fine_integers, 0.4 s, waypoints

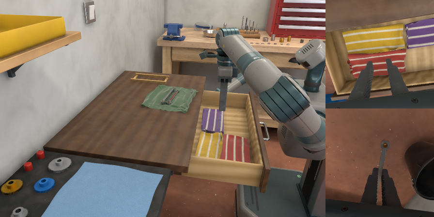R 468 -474 401, 17 -17 -97, 94 32 11, 9. L 427 229 881, -3 2 -100, -1 -100 -2, 30. Base. Camera 461 1190 1333, 19 -88 -45, -98 -21 1
46828,-47434,40095,17076,23470,-574,947,42740,22891,88145,-31221,122,499,3041,0,0,0

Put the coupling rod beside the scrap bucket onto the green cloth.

46792,-47447,50350,17070,23463,-578,498,42755,22908,88061,-31235,122,494,3041,5,-10,-2
